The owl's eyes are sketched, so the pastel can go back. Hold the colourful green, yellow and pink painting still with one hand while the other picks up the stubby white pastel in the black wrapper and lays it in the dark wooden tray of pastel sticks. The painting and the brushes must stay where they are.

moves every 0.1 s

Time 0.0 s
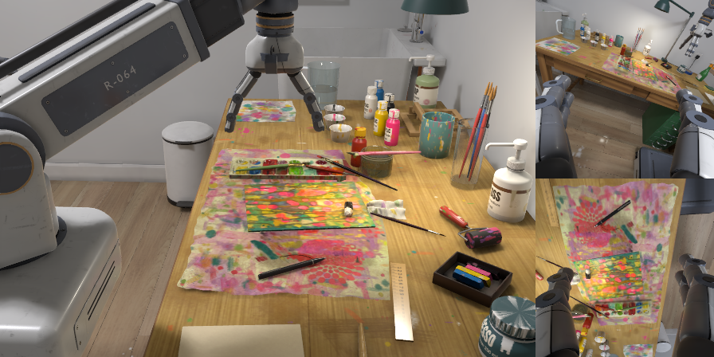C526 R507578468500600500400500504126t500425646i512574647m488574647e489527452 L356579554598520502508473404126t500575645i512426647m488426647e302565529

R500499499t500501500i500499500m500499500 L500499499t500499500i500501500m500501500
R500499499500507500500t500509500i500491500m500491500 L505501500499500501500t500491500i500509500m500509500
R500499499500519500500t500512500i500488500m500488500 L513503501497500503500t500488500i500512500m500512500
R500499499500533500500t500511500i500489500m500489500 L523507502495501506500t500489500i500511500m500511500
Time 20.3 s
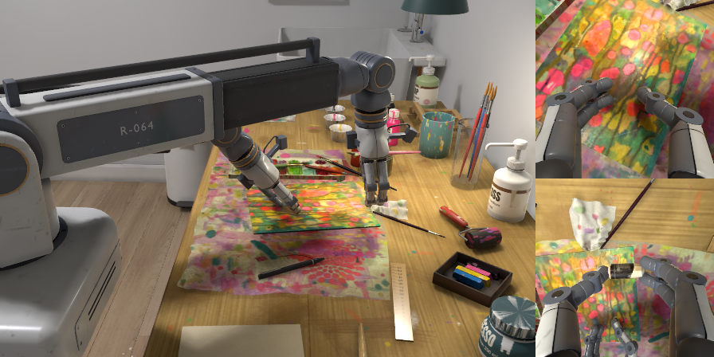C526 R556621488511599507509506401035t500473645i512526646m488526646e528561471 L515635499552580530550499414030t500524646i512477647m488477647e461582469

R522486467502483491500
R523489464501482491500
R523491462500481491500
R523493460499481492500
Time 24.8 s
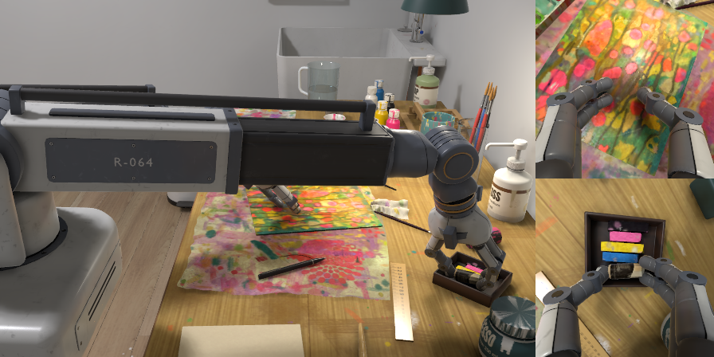C526 R587632437531594516579484441035t500473645i512526646m488526646e543573421 L515635499552580530550499414030t500524646i512477647m488477647e461582469

R499501500
hold
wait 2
Rt500504499i500497499m500497499
Rt500501500i500499500m500499500
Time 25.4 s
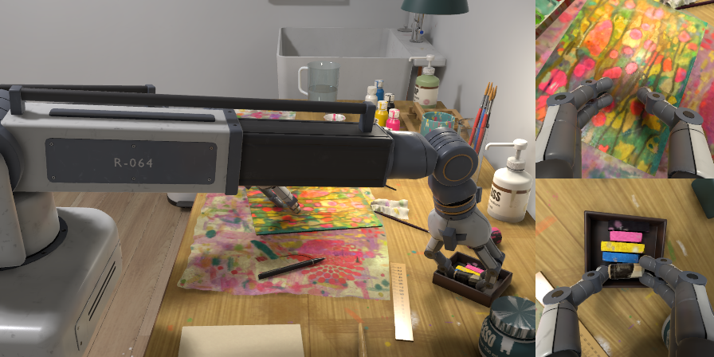C526 R587633437531594516579484441036t500473645i512526646m488526646e543573421 L515635499552580530550499414030t500524646i512477647m488477647e461582469

Rt500498500i500502500m500502500
Rt500498500i500503500m500502500
Rt500498500i500502500m500502500
hold
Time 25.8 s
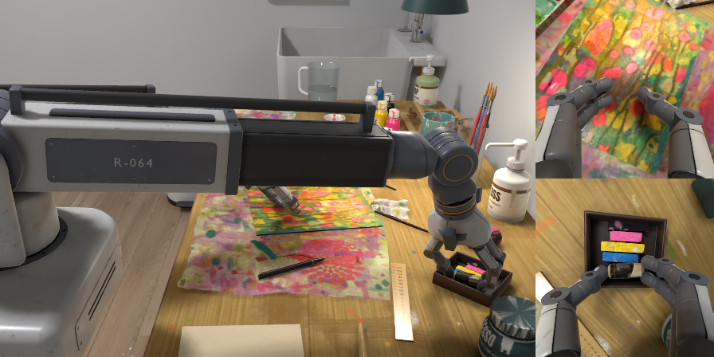C526 R587633437531594516579484441040t500471645i512528647m488528646e543573421 L515635499552580530550499414030t500524646i512477647m488477647e461582469

Ri500501500
hold
hold
Rt500499500m500501500
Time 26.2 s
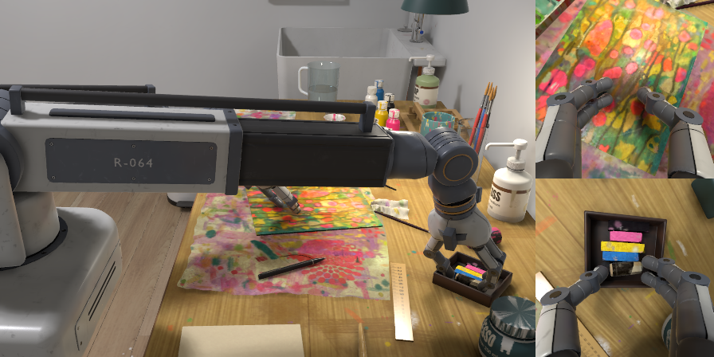C526 R587633437531594516579484441041t500470645i512529647m488529646e543573421 L515635499552580530550499414030t500524646i512477647m488477647e461582469

R499498499
R499495499
R499490500
R500482500 L499494500
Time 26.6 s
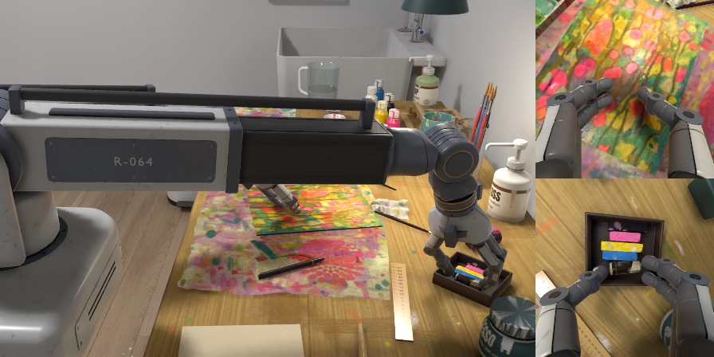C526 R586631437531594516579484441043t500469645i512529647m488529646e543572421 L515635499552580530550499414030t500524646i512477647m488477647e461582469

R499475500 L499488499
R497467499 L495478497
R494463499 L490472495
R490461498 L483469491
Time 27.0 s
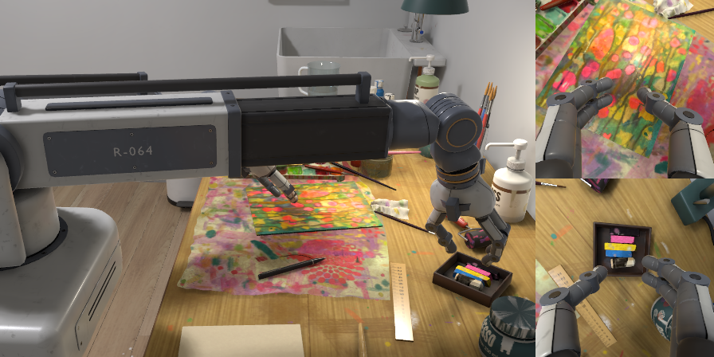C526 R585618437531594516579484441043t500469645i512529647m488529646e542563421 L513626498552580530550499414030t500524646i512477647m488477647e459576468

R487464497 L479469489
R486472497 L480475488
R489480497 L484482491
R493488498 L491491495
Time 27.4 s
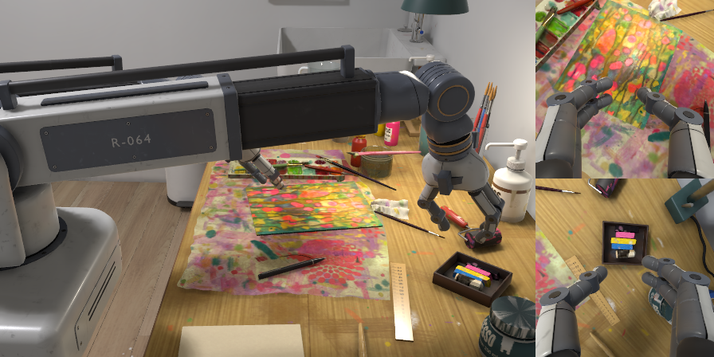C526 R581609435531594516579484441043t500469645i512529647m488529646e537554420 L506618494553580530550499414030t500524646i512477647m488477647e452568464

L496495498
hold
hold
L499499500
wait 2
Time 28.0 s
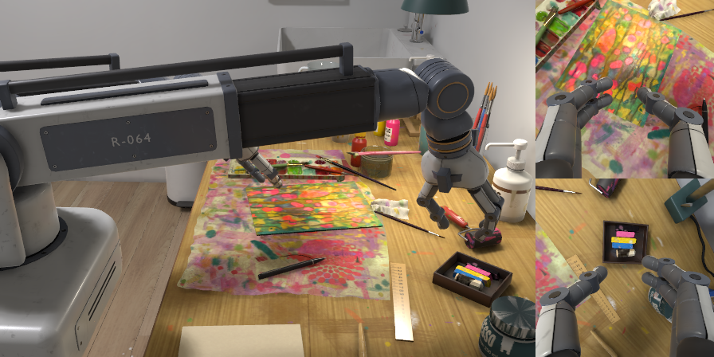C526 R580608435531594516579484441043t500469645i512529647m488529646e537553420 L505617493552580530550499414030t500524646i512477647m488477647e451567463

L499499500
hold
hold
L499499500
hold
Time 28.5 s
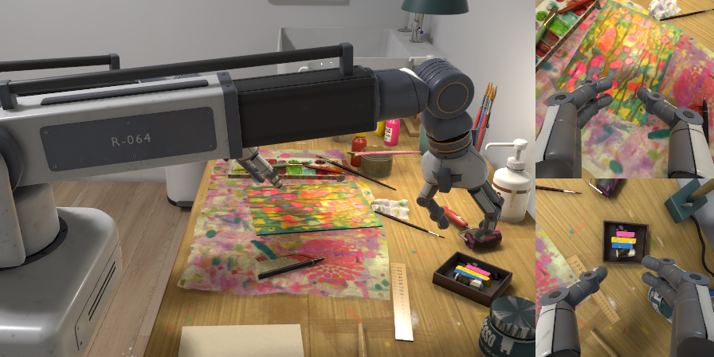C526 R580608435531594516579484441043t500469645i512529647m488529646e537553420 L505618493552580530550499414030t500524646i512477647m488477647e451567463

hold
hold
hold
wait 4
L505507504
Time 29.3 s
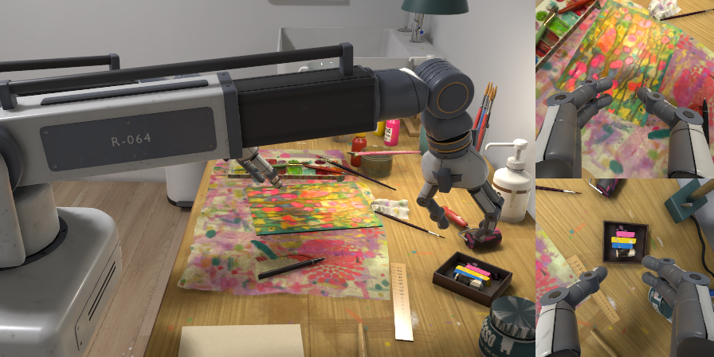C526 R580608435531594516579484441043t500469645i512529647m488529646e537553420 L505618494552580530550499414030t500524646i512477647m488477647e451567464

L511515507
L516520509
L516520509
L515520509501500500500
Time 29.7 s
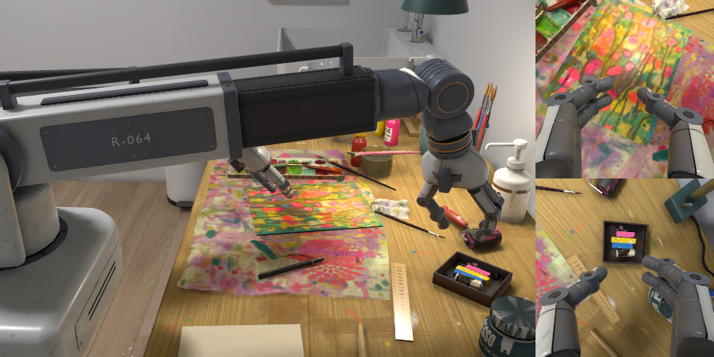C526 R580608435531594516579484441043t500469645i512529647m488529646e537553420 L512626497552580530550499414030t500524646i512477647m488477647e457573467

L513520509
L509518505
L503514502
L499510500
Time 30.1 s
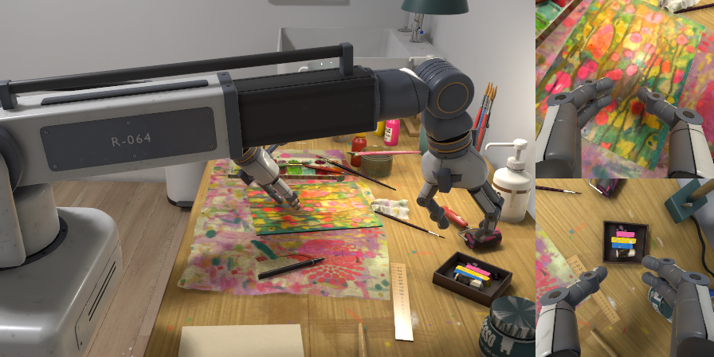C526 R580608435531594516579484441043t500469645i512529647m488529646e537553420 L515633499552580530550500414030t500524646i512477647m488477647e461580469

L499507500
L500504500
L499502500
L498501500
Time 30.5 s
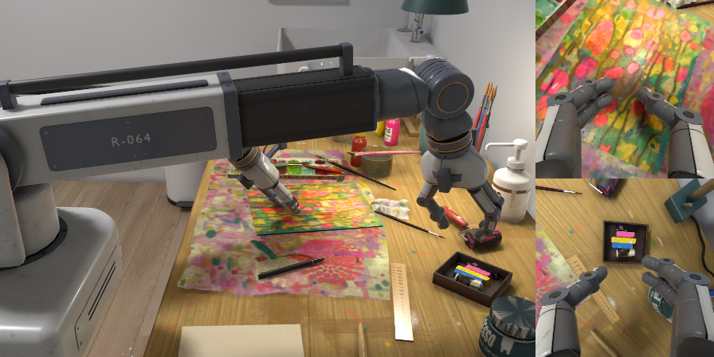C526 R580608435531594516579484441043t500469645i512529647m488529646e537553420 L515635499552580530550500413030t500524646i512477647m488477646e461582469

L497501501
L496500502
L495500503
L495500503
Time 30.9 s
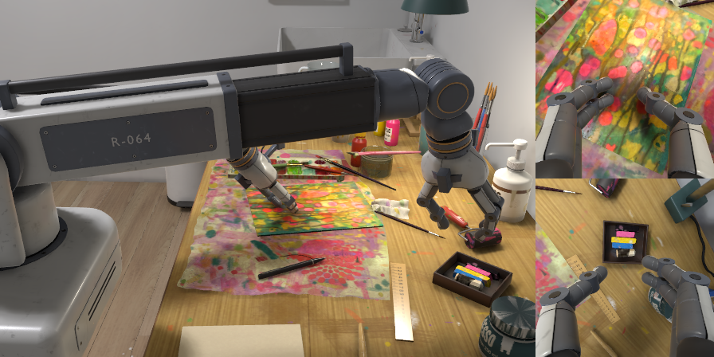C526 R580608435531594516579484441043t500469645i512529647m488529646e537553420 L514635500552580530550500414029t500524646i512477647m488479646e460582470

L494500504
L494500503
L495500503
Lm500497501
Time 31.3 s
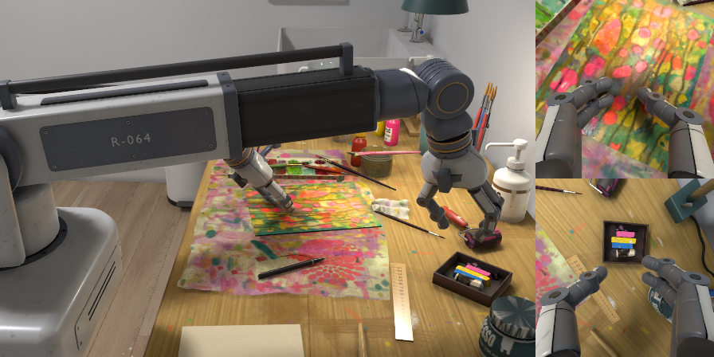C526 R580608435531594516579484441043t500469645i512529647m488529646e537553420 L512635501552580530550500413029t500524646i512477647m488479646e458582471

hold
hold
hold
hold
Lm500497501
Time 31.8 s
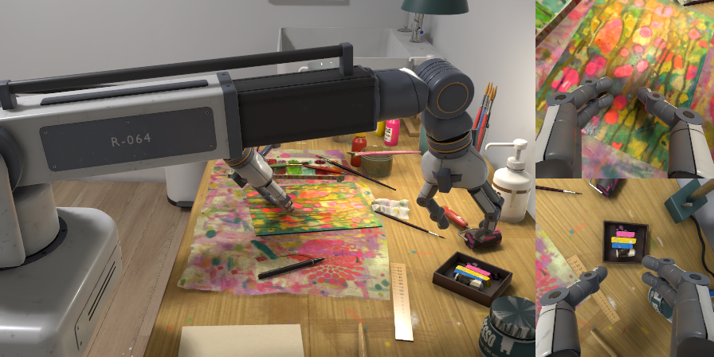C526 R580608435531594516579484441043t500469645i512529647m488529646e537553420 L512635501552580530550500414029t500524646i512477647m488479646e458582471

hold
R499499501500501500500 Lm500496502
R495499506501503501500 L499495500
R490499513503505503500 L499490500
